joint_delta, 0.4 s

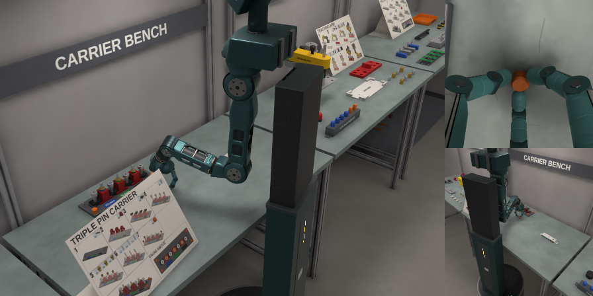R joints -9 -4 112 -20 -73 -150, 415 18 20, 0 0 -100, -93 36 0, 22, tips 0 -19 152, 17 10 153, -17 10 153. Torso joints 791. Base. Camera -527 1323 1174, 39 -76 -52, -89 -45 -1

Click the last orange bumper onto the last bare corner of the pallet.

R500501502500498499482t500504499i494496499m506496499 B500500500
